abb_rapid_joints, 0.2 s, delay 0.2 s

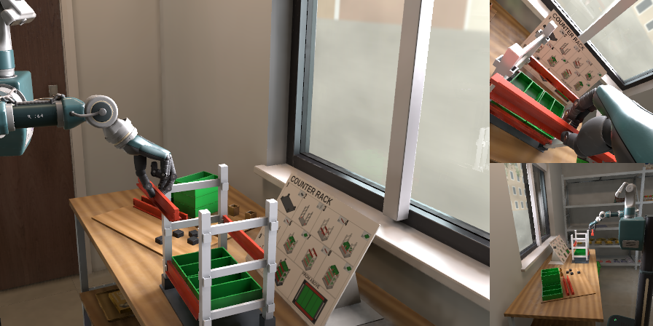R joints 49 105 -46 112 91 -50 0, 448 -455 342, 8 -15 -99, 98 20 5, 5, tips 14 36 124, 24 55 126, 7 57 125, -10 43 56, -22 42 51. Torso joints 731. Base. Camera 394 -1628 776, 21 93 -30, 98 -21 2
MoveAbsJ [49.3,104.7,-46.2,111.9,90.8,-50.2,0.0], vmax, fine, tool0;
g_MoveTo 4.9;
Set_thumb [14.4,36.2,124.4];
Set_index [24.2,55.4,125.6];
Set_middle [6.8,56.9,125.0];
Set_ring [-10.1,42.7,56.3];
Set_little [-21.7,41.7,51.2];
Set_torso [731.1];
Set_base [0.0,0.0,0.0];

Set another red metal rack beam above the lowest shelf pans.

MoveAbsJ [43.3,99.6,-55.3,110.5,77.8,-37.6,7.6], vmax, fine, tool0;
g_MoveTo 0.0;
Set_thumb [16.5,51.7,119.2];
Set_index [22.1,46.8,122.3];
Set_middle [5.8,49.8,121.7];
Set_ring [-10.3,43.0,56.1];
Set_little [-21.3,41.7,51.3];
